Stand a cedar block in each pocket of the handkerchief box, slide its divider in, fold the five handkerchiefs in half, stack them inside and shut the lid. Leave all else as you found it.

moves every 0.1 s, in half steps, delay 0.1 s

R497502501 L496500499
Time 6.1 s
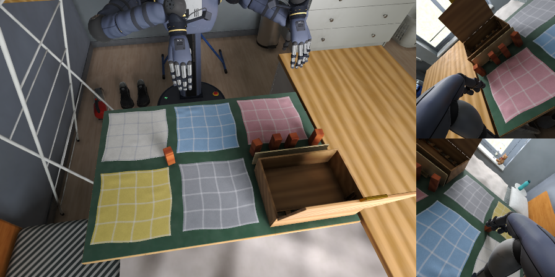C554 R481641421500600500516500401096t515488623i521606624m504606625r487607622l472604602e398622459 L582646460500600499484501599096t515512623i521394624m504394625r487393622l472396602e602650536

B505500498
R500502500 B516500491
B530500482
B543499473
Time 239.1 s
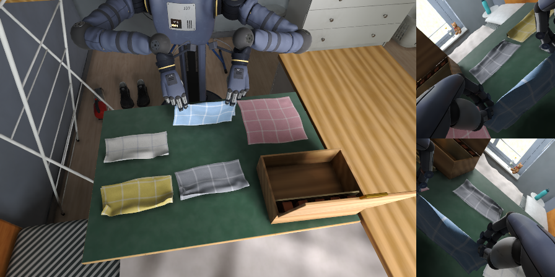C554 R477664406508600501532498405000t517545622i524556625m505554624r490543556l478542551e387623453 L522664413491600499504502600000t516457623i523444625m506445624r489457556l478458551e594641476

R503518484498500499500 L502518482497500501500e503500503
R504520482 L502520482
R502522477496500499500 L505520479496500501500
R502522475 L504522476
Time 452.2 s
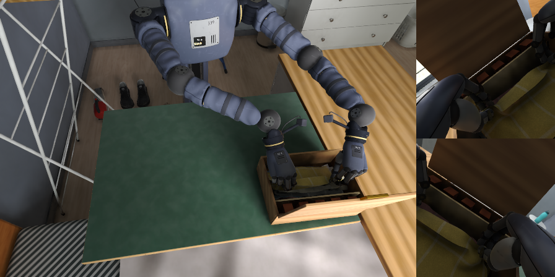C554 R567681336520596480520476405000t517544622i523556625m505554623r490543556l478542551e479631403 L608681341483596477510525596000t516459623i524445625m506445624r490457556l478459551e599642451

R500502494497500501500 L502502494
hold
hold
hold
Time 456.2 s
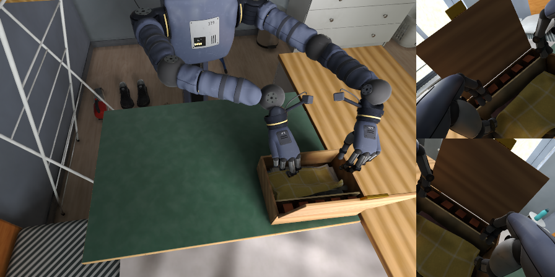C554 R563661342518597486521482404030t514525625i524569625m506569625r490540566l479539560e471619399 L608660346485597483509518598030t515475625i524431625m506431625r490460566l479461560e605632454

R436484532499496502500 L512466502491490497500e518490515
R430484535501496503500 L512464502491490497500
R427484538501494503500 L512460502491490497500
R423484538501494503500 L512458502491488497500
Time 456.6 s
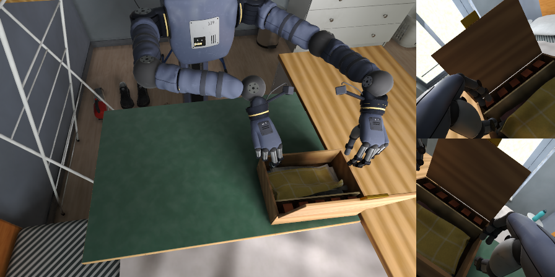C554 R549658349517597486524482405030t514525625i524569625m506569625r490540566l479539560e455616395 L611653346488596476503524597030t515475625i524431625m506431625r490460566l479461560e608630457

R421484538501494504500 L514456503491488495500
R423488538 L514458503489488494500
R425490537501496503500 L514460503489488496500
R428492536499494502500t501497500i500502500m500503500 L514462503491490497500t500503500i500498500m500498500
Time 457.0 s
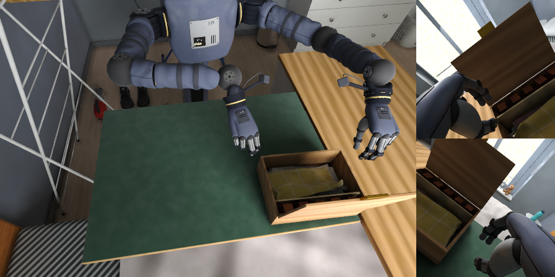C554 R533655357516598486528482406030t514525625i524569625m506569625r490540566l479539560e437613394 L614643346494595469496531595030t515475625i524431625m506431625r490460566l479461560e611628460

R428494536499494502500t501489500i500511500m500511500 L514460503491490497500t500508500i500492500m500492500
R428498536501494504500t500485500i500515500m500515500 L514460503489488496500
R425498537t500488500i500512500 L515460501489486494500
R423498538501496503500 L516458502487486493500
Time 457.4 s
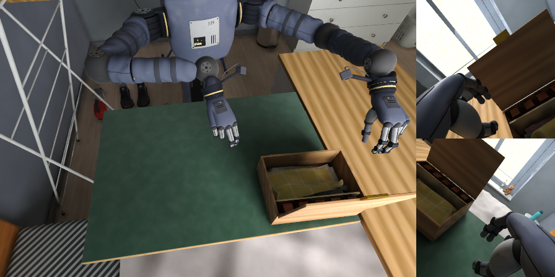C554 R517654364515598486532482407047t515516625i524578626m506578625r490540566l479539560e420613396 L617635346499592461489539592042t514481625i524425625m506425625r490460566l479461560e613626463

R420500540501494503500 L518456502487486493500
R420500540499494504500 L518456504487486495500
R423498538499494504500 L516458503487486495500e507482509
R428498536 L516462502487486495500e506482506
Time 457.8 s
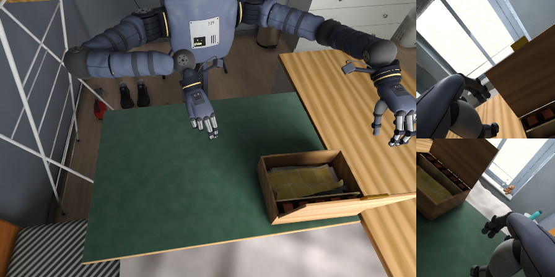C554 R500654372514598486535482408060t515510625i524584626m506584625r490540566l479539560e403613402 L621626347508588454481547586046t514483625i524423625m506423625r490460566l479461560e614624465

R434500532501496503500 L516464502489486494500e502490505
R439500529501496503500 L512468502491488495500
R449500524501496503500 L510472501492490497500
R461500520 L508478501492492497500
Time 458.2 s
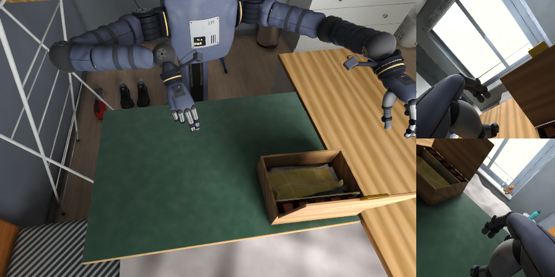C554 R485653379513598486538482409060t515510625i524584626m506584625r490540566l479539560e388615411 L624618347516584448475555580046t514483625i524423625m506423625r490460566l479461560e615621466

R479500512 L506488500
hold
hold
hold
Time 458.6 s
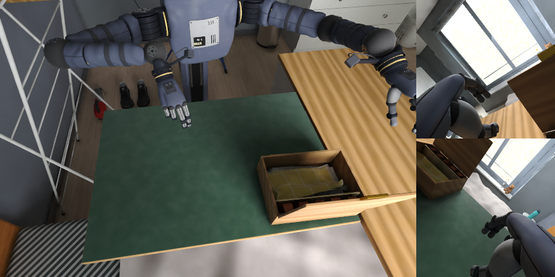C554 R480653382512598486539483410060t515510625i524584626m506584625r490540566l479539560e383616415 L626615347519582446473558577046t514483625i524423625m506423625r490460566l479461560e615621466

hold
hold
B500500496
B500500483
R498500499 L498500499 B500500464
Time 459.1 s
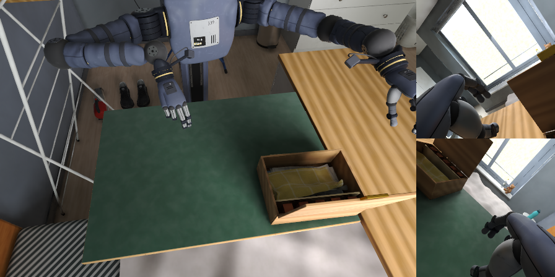C554 R480653382512598487539483410060t515510625i524584626m506584625r490540566l479539560e383616415 L626615347519582446473558577046t514483625i524423625m506423625r490460566l479461560e615621466

R494500500 L492498497 B500500448
B500500441
L494498498 B500500445
B500500458
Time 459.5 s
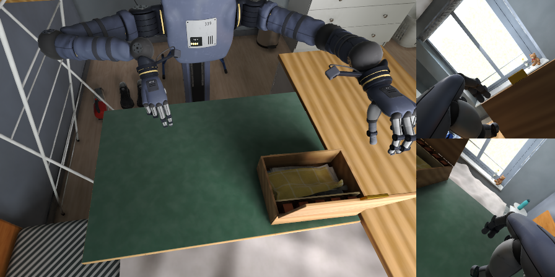C554 R462653384510598485527483405060t515510625i524584626m506584625r490540566l479539560e371616431 L602615329511582444484557580046t514483625i524423625m506423625r490460566l479461560e607621449

L508500503 B500500478
hold
R506500500 L508500503
R504500499
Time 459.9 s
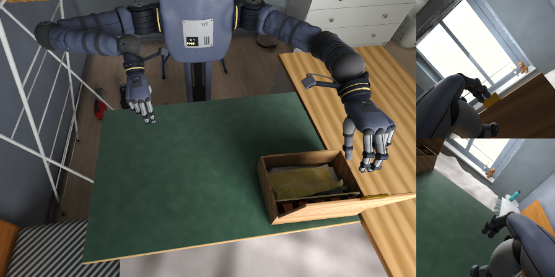C554 R452653386509598484519483403060t515510625i524584626m506584625r490540566l479539560e365616440 L587615320507582443490557581046t514483625i524423625m506423625r490460566l479461560e602621439

hold
hold
hold
hold
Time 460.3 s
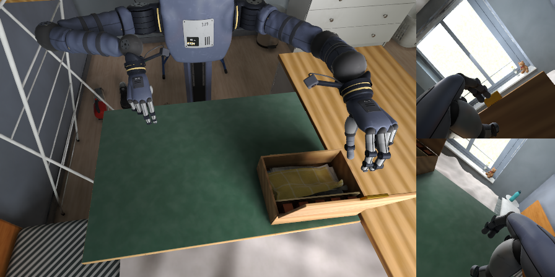C554 R453653386509598484519483403060t515510625i524584626m506584625r490540566l479539560e365616440 L588615321507582443490558581046t514483625i524423625m506423625r490460566l479461560e602621440

L503500486t501500500i500501500m500501500
L504502472
L505502462
L505502457
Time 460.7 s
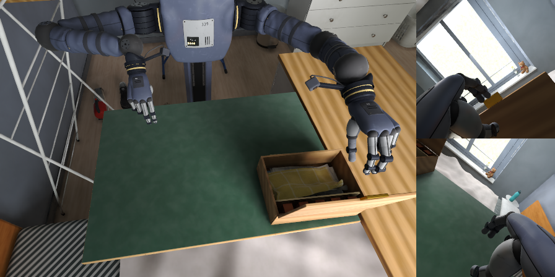C554 R453653386509598484519483403060t515510625i524584626m506584625r490540566l479539560e365616440 L588615318507582443490557581045t515483625i524423625m506423625r490460566l479461560e600620438

L506502458
L506504460
L506506466
L504508472
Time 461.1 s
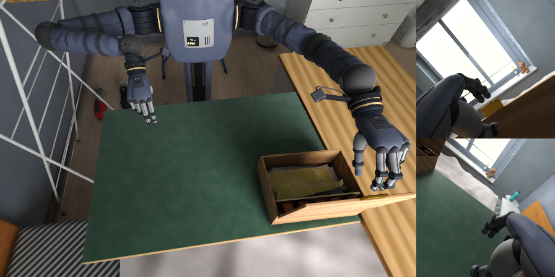C554 R453653386509598484519483403060t515510625i524584626m506584625r490540566l479539560e365616440 L590616309507582443490557581045t515483625i524424625m506424625r490460566l479461560e592618431

L504510478
L502514484t500496500i500503500m500503500
L501518492t500494499r500500499l500500499
L501524496t500497500r499500500l500500499
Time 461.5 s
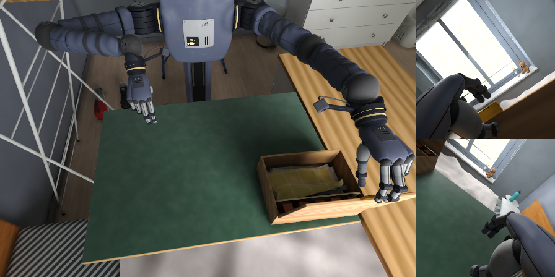C554 R453653386509598484519483403060t515510625i524584626m506584625r490540566l479539560e365616440 L590618304507582443490557581044t515483625i524424625m506424625r490460566l479461560e586617427

L503522499t500494499i500503500m500503499r500500499
L502518501t500497500i500504500m500504500r500500501l500500501
L500510500t500496500i500505500m500505500
L501504498t500497500i500505500
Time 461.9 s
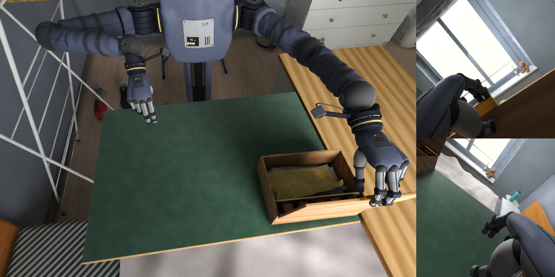C554 R453653386509598484519483403060t515510625i524584626m506584625r490540566l479539560e365616440 L591623304507582443490558581033t515476624i524428625m506428625r490460565l479461559e586620427

L499498497t499497500i500505500m500505500
L499496497t499500500i500501500m500501500l500500499
L501496498t500496499i500502499m500502499r500500499
L503498499t501487497i499506498m500506498r500500497l501500497
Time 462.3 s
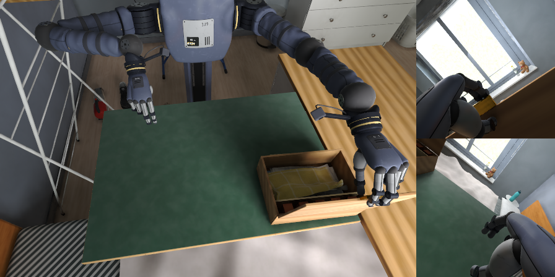C554 R453653386509598484519483403060t515510625i524584626m506584625r490540566l479539560e365616440 L590623303507582443490557581026t515474624i524433625m506434625r490460566l478461560e586620427

Lt502481495i499510498m500509497
Li499508498r500500497l501499497
Lt501493498r500500497l501500497
Lt500502501i500501500m500500501r500500497
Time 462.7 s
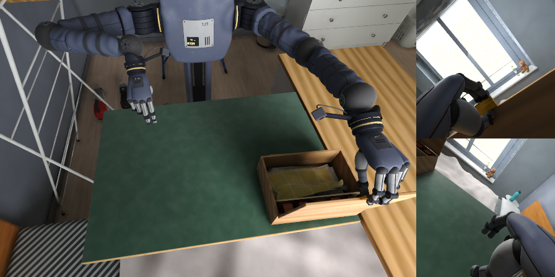C554 R453653386509598484519483403060t515510625i524584626m506584625r490540566l479539560e365616440 L591623303507582443490557581010t516463622i523438624m506439623r490460563l479461557e585619427

Lt499504501i500500501m500499501r500500497l500500498
Lt499505502i500499501r500499497l500500498
Lt499503501i500501500r500499499l500499499
Lt500502501i500501500r500499500l500499501
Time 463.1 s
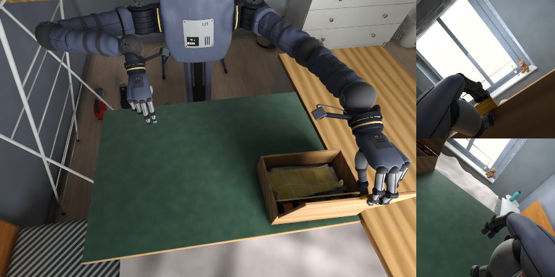C554 R453653386509598484519483403060t515510625i524584626m506584625r490540566l479539560e365616440 L591622303507582443490557581014t515466623i523437625m507438624r490460560l479460554e585619427

L502502501r500499502l500500502
Lr500500503l500501502
Lt500501500m500500501l500501502
L500500500r500500502l500500502
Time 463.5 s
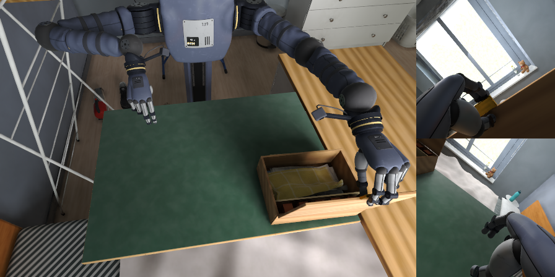C554 R453653386509598484519483403060t515510625i524584626m506584625r490540566l479539560e365616440 L591623303507582443490557581016t515468624i524437625m507438624r490459562l479460556e585619427

L499500504i500501500
L498498512498500499500t500501500i501500500m500499500r500500502l501500502
L499496521i500499500m500498500l500500502
L500496525497500501500t500501501r500500502
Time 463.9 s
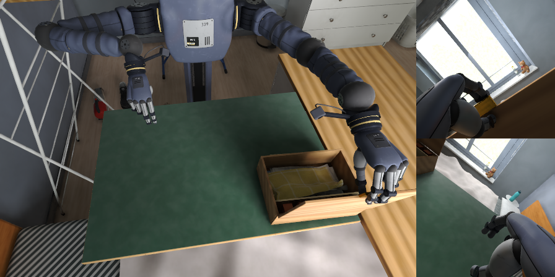C554 R453653386509598484519483403060t515510625i524584626m506584625r490540566l479539560e365616440 L591623304507581442490558581018t515469624i524437625m507437625r490459564l479460558e587620428

L498496525497500501500r500500502l500500501
L497498520498500499500t500501500e527506520
L497498516498500499500e521500514
L498498512
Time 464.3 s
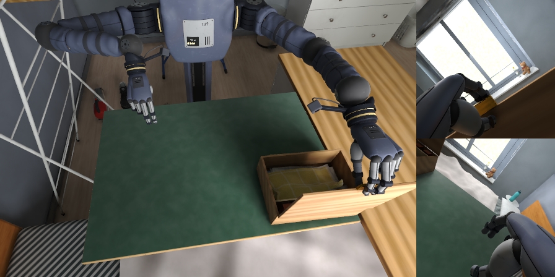C554 R453653386509598484519483403060t515510625i524584626m506584625r490540566l479539560e365616440 L590622309507580441490559580020t515470624i524436625m507436625r490459566l479460559e594623432

L499498508
hold
hold
hold
L500498513498500499500
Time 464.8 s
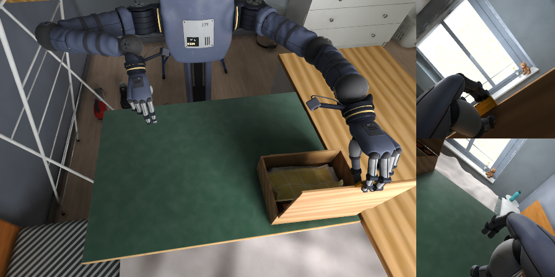C554 R453653386509598484519483403060t515510625i524584626m506584625r490540566l479539560e365616440 L590622310507580441490560580020t515471624i524436625m507436625r490459566l479461559e596623434

L498498525496500499500
L497500533496500501500
L496502535496500501500
L497504537
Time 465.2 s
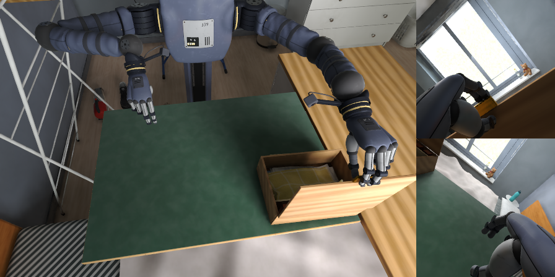C554 R453653386509598484519483403060t515510625i524584626m506584625r490540566l479539560e365616440 L589621314508579439490562578020t515471624i524436625m507436625r490459566l479460559e600625437

L495504538496502499500
L496506541496502499500
L495506543496500501500
L495510545496500501500
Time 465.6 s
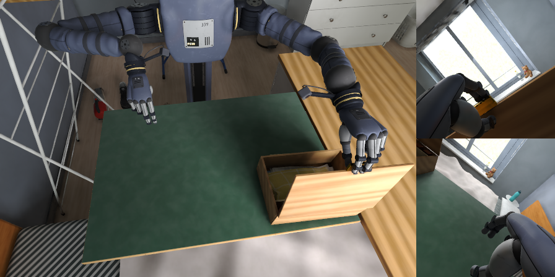C554 R453653386509598484519483403060t515510625i524584626m506584625r490540566l479539560e365616440 L588622322508577437491564576020t515471624i524436625m507436625r490459566l479461559e606628444

L495512545496500501500
L495514543496500499500e527508537
L496514541496500499500
L496516541496500501500
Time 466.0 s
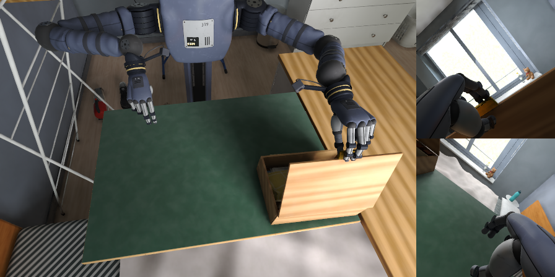C554 R453653386509598484519483403060t515510625i524584626m506584625r490540566l479539560e365616440 L587625332508575434491567574020t515471624i524436625m507436625r490459566l479461559e612631452

L494520540496500501500
L495522538496500501500
L495524538496502499500
L497526537496500499500
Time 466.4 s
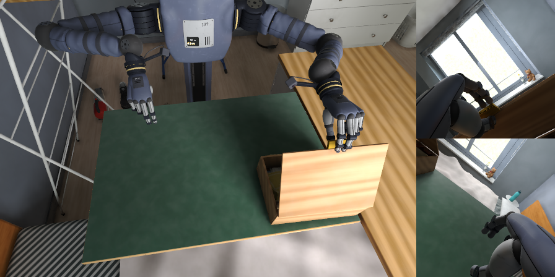C554 R453653386509598484519483403060t515510625i524584626m506584625r490540566l479539560e365616440 L586629340508572431491569572021t515471624i524436625m507436625r490459566l479461559e617634459

L497526537494500500500
L496528535
L496530535496500499500
L495530532496500499500
